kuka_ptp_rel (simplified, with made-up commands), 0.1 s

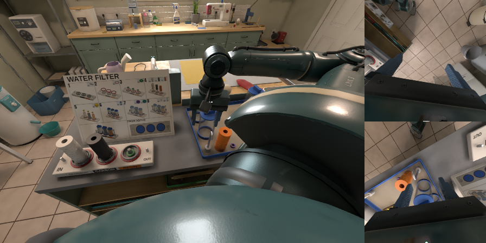R joints 78 97 -74 140 94 -91 92, 267 -348 1060, 1 1 -100, 76 65 1, 66. L joints 140 85 -111 111 -74 115 -150, 330 419 1206, 0 0 -100, 0 100 0, 110. Torso joints 474. Base. Head -45 46. Camera 86 -57 1404, 49 -49 -72, -71 -71 0

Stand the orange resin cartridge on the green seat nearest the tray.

R: PTP_REL {A1 -0.43, A2 4.88, A3 -1.52, A4 -0.09, A5 -0.62, A6 1.68, A7 -5.28}
L: PTP_REL {A1 -0.05, A2 -0.02, A3 -0.04, A4 -0.05, A5 -0.04, A6 -0.06, A7 -0.05}
